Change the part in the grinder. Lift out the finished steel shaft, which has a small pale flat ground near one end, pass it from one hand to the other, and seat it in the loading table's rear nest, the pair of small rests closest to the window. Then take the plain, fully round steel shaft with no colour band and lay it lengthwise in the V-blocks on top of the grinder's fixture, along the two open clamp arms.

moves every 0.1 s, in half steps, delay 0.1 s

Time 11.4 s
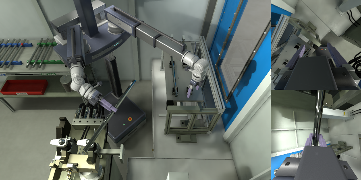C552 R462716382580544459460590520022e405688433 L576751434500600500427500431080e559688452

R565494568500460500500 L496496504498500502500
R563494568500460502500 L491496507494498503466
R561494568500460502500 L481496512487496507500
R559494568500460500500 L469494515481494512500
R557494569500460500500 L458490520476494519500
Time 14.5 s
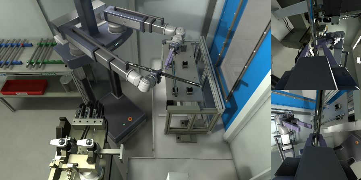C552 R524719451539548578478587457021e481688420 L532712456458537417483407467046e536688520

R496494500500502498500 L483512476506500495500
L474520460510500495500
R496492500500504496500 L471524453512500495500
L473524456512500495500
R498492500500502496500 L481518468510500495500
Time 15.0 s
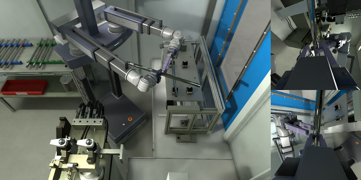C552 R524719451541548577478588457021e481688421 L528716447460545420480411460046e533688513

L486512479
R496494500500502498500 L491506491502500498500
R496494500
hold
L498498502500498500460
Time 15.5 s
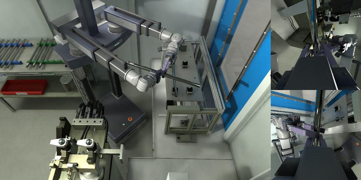C552 R524719451543548577478588457021e479688421 L526719443461549422478413457046e530688507

L498498502500498500460
L496498502500500500460
L496496502500502500460
L496496500500500500467
hold
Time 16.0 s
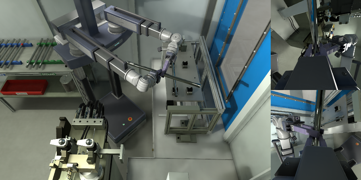C552 R524719451542548577478588457022e480688421 L526719443461549422478413457022e530688507

L498498502
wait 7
R498498502500500500514
hold
hold
R496496500
hold
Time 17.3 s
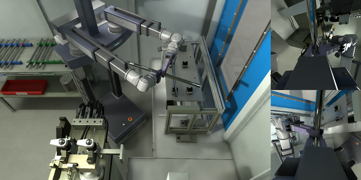C552 R525719452542548577478588457025e480688421 L526719443461549422478413456022e530688507

hold
R496496498500500500510
R491490491502498498500
R484484478506498497500
R476474460512496495500
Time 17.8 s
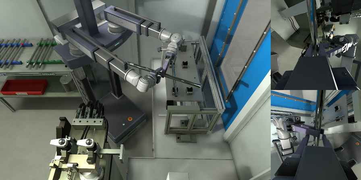C552 R524718451542547577479588458046e479688420 L526720443461549422478413456022e530688507

R473470450511494493500 L498494504
R475476456507492489500 L501494508498498500500
R485486475 L501494510498496500500
hold
L499494506
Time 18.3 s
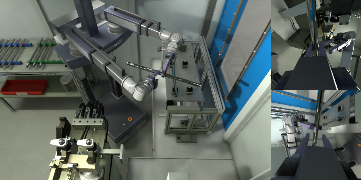C552 R519714441541540582486592463046e477688408 L526719443463549421478413456022e529688508

L498494504500500502500
hold
hold
R496496502
hold
R492496503
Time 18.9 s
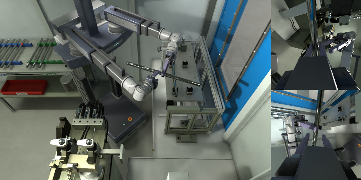C552 R519713441541539582486592463046e477688408 L526719444463549421479413456022e529688508

hold
hold
hold
L501494508498496502500
L505494514498492502500
L513494525498486500500
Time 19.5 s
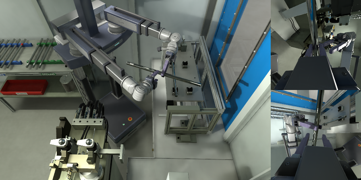C552 R518713441541539582486592463046e476688408 L526719444463549421479413456022e529688509

L520494536498480500500
L531494547500472502500
L542496554500466502500
L552496557500462500500
L558496558500462500500
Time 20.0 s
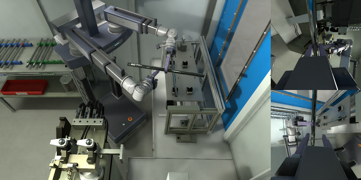C552 R518713441541539582486592463046e476688408 L533719453481549415489413452022e524688520

R498496502500498498500 L566498560500460500500
R498498504498498496500 L570498559500460500500
R501500508493496491500 L576498559500460500500
R501502514491496487500 L578496558500460500500
R504502518488492481500 L578496558500460500500
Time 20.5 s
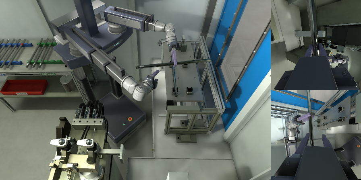C552 R519714441541540582489591461046e476688409 L551720467512550414506413451022e521688532

R504504522483488476500 L579496560500460500500
R504504524481484472500 L579496562500460500500
R502504524481482470500 L577496563498460500500
R502502522481482468500 L573494565498460500500
R500502522483480468500 L571494567498460498500
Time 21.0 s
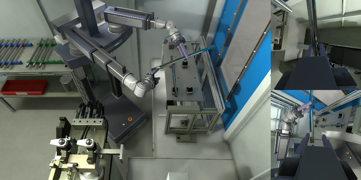C552 R520715446541542581513585449046e477688414 L571720481541550424524414456022e522688539

R498502522483480470500 L565494568500460498500
R498502520483480470500 L559494568500460498500
R496502519483478470500 L553494571500460498500
R496504519483478470500 L550494575500460500500
R496506519483478472500 L544496576500460500500
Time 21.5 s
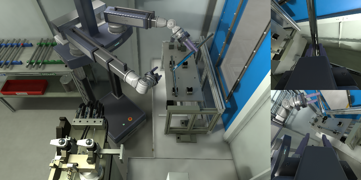C552 R521716451538544581544569442046e479688418 L588720498565550443538413467022e524688543

R496506519483478472500 L538496577500460500500
R494506517483478470500 L530496577500462500500
R494506517483478470500 L524498578500462500500
R494508517483478470500 L516500581500462502500
R494508517483478472500 L510502575502462502500
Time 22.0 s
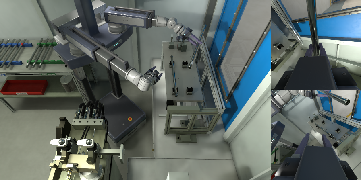C552 R521718456534547581570545445046e481688422 L598721518580551469548414482022e524688545

R494506517483478470500 L505504568502468504500
R493506515483478470500 L502504558502472504500
R493506515485478471500 L499504546500478504500
R493506515485476471500 L496502539500482502500
R493504515485476471500 L495500527500488502500
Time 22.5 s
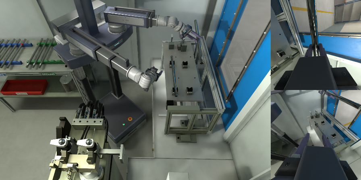C552 R520721460531551580588517456046e482688426 L601723534583555492555417495022e525688546

R493504515485476471500 L494498517500494500500
R493504515487474471500 L495496509500498500500
R493504515487474471500
R493506513487474471500 L494494501
R491506513485474471500
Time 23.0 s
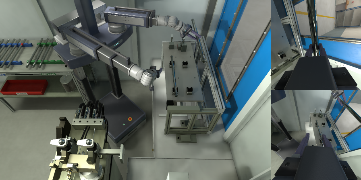C552 R520722464526554580596489476046e484688429 L601724538582557498557418498022e525688547

R493506511487478473500
R493506511488482477500
R495504507490488483500
R494502503495492490500
R494500501498496496500
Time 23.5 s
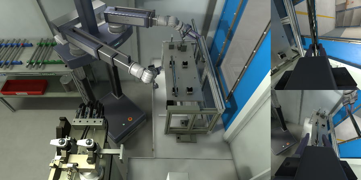C552 R519724466524557578594467495046e484688433 L601724538582557498557418498022e525688547

hold
hold
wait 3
R496498496
hold
hold
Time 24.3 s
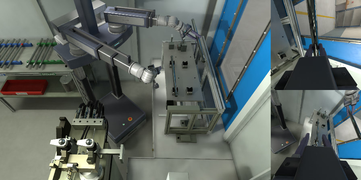C552 R518725466523558578594466498046e484688433 L601724538582557498557418498022e525688547

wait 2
R498500500 L494498501
R498508500e500512500 L494506499e498512500
R496518500e500522500 L494516499e498522500
R496528500e498530500 L496524498e498530500
R496536500e498538500 L496532500e498538500
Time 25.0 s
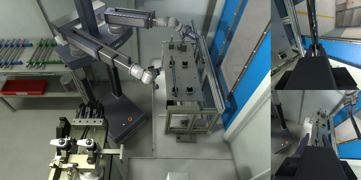C552 R519728466523558578594466497046e484690433 L601727538582557498557418498022e525690547

R496544498e500544502 L496540500e498544500
R496552498e500548502 L494550501e500548500
R496558500e501548506 L494556501e502548500
R496556500e501548506 L494552501e500548500
R496554500e500548504 L494550499e500548500
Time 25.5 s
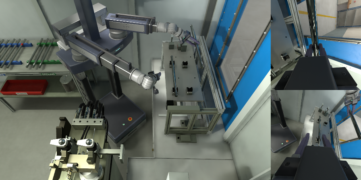C552 R519740466523559577594466498046e484701433 L601740538581558498558419498022e525701547

R496552498504500498500e500548500 L494546499e498548498
R496550500e500548500 L494546499e496548500
R496552500e500548502 L496548500e498548500
R496552500e500546502 L496548500e500546500
R496552500e502548500 L494548501e498548500
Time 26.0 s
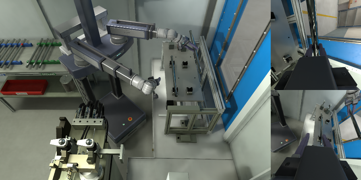C552 R518753466523559577594466498046e484714433 L601752538581558498558419498022e525714547

R496552498e502548500 L494548499e498548500
R496552498e502548500 L494548499e498548500
R498552498e502548500 L496550498e498548500
R498552500e502548502 L494550501e498548500
R496552500e500548502 L494548501e498548500
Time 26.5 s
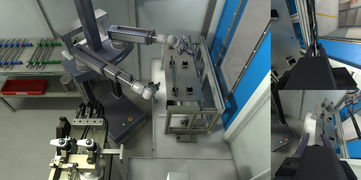C552 R519765466523559577594466498046e484726433 L601765538581559498558419498022e526726547

R496552500e500548502 L494548501e496548500
R496550500e500548500 L496546500e498548500
R498550500e500548500 L496546498e498548500
R496550500e500548500 L496546498e498548500
R496552498e500548500 L494548499e498548500
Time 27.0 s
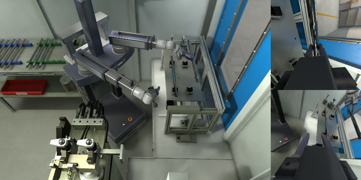C552 R519778466523559577594466498046e484739433 L601777538581558498558419498022e526739547

R496550498e500548500 L494548501e498548500
R498550498e502548500 L494548501e498548500
R498552500e500548502 L496548500e498548500
R496550500e500546502 L496546500e498546500
R496548500e500548500 L496544500e496548500
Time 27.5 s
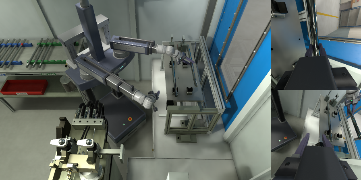C552 R519790466523559577594466498046e484751433 L601789538581558498558419498022e525751547

R496542500e500548498 L494538501e494548501
R498534500e500542496 L494530499e492542501
R498524500e500530498 L494520499e494530499
R498512498e500516498 L496510498e498516500
L496500500
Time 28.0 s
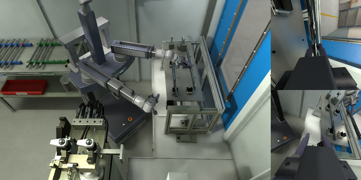C552 R519799466523558578594465497046e484762433 L601799538582557498557418498022e525762547

hold
hold
R496498500
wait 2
L490498499498500502500
L484506498499500506500
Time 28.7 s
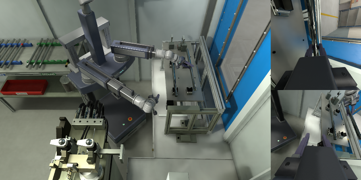C552 R518800466523558578594466497046e484763433 L601799538582557498557418498022e525763547

L478520498499500514500
L478534498498500522500
L480546498499500530500
L486550497499500534500
L488548499500500536500
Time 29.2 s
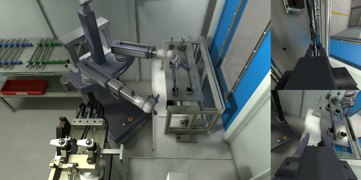C552 R518800466523558578594465498046e484763433 L597808538570571497571430498022e527763547

L490544499499500534500
L490536499499500530500
L492528499501500528500
L494520501500498522500
L494514501500498516500
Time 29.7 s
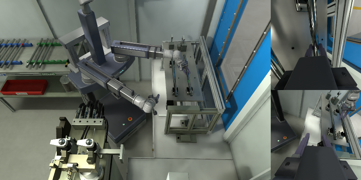C552 R518800466523558578594466497046e484763433 L596819538548588498588452497022e540763545

L494506501499500510500
L494502501499500506500
hold
hold
L498496500500500500500
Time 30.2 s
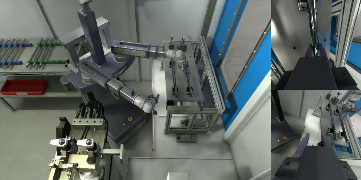C552 R518800466523558578594465498046e484763433 L595821538541591497591459498022e545763545

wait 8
L498496500500500500513
hold
hold
hold
hold
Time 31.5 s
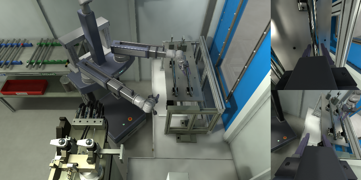C552 R518799466523558578594465498046e484763433 L595820538541591497591459498035e545763545

hold
L498498498498500500509
L496496498496502498500
R500498502 L494492499489504495500
R507500511500500504500 L492488499479510492500
R519504524499500508500 L490480501471514491500
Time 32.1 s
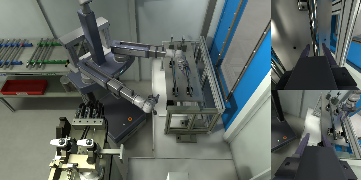C552 R518800466523558578594465497046e484763433 L595820537542591494591458498044e544763547

R533508545497500514500 L486474505469516489500
R546512562496500519500 L483466510467518487500
R558514577496500524500 L478460518466518485500
R565514584495500527500 L475458529470518485500
R567514588495500529500 L475456547476516482500
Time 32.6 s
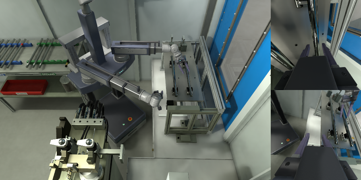C552 R528802478515562577598478498046e497763443 L591814540547580464586449498044e537763563

R569512589495500529500 L477458567482514480500
R569510589495500527500 L485464586494508477500
R567508588495500527500 L496470599501504474500
R565506586495500527500 L507474608509500473500
R567504588493500529500 L512474615513498473500
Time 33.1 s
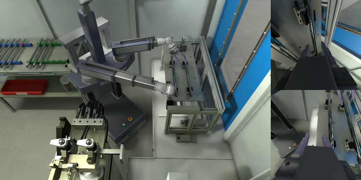C552 R545805501499567574600503499046e522763463 L587805557556566450575434497044e527763584

R567502588493500529500 L510474616515496472500
R565500584495500527500 L506472616515494472500
R558498575494500523500 L504468616517494472500
R546498562494500519500 L499466611517494472500
R533498543495500515500 L498466601515494474500
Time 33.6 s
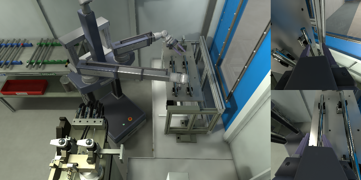C552 R562807522482569570596526498046e548763482 L589798587572556459557418490044e521763602

R519496524499500508500 L496470583512494479500
R507496507 L498478559509496485500
L499486534505498491500
R500498500500500500500 L499492514
hold
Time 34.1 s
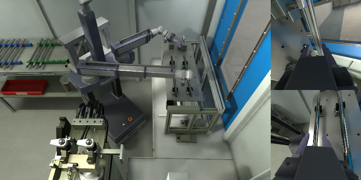C552 R567806529477569569594533498046e556763489 L589793606582547467544412483044e517763613

hold
hold
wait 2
R500498496 L500496496
L499496494
hold
